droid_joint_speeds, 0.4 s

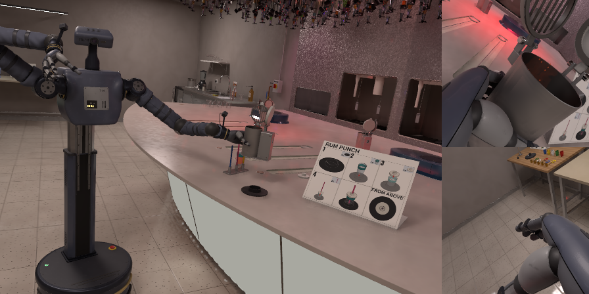R joints 2 124 40 138 -98 72 -27, 449 -235 487, 70 43 -56, 48 -87 -7, 96, tips 15 -12 123, 21 106 124, 4 106 125, -13 107 122, -28 104 102. L joints 29 48 -18 83 -19 -66 148, 656 602 206, 90 28 -32, 28 -96 -4, 80, tips 18 8 124, 20 -87 125, 3 -88 126, -13 -89 122, -29 -88 110. Torso joints 792. Base. Camera 1885 -647 584, -74 63 -23, 62 78 10

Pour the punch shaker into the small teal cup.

[-0.04, 0.01, -0.02, -0.03, -0.03, -0.02, -0.01, 0.00, 0.000, 0.000, 0.000, 0.000, 0.000, 0.000, 0.000, 0.000, 0.000, 0.000, 0.000, 0.000, 0.000, 0.000, 0.000, 0.04, -0.04, -0.03, -0.05, -0.02, 0.01, -0.01, 0.32, 0.000, 0.000, 0.000, 0.000, 0.000, 0.000, 0.000, 0.000, 0.000, 0.000, 0.000, 0.000, 0.000, 0.000, 0.000, 0.000, 0.126, -0.003, -0.134]
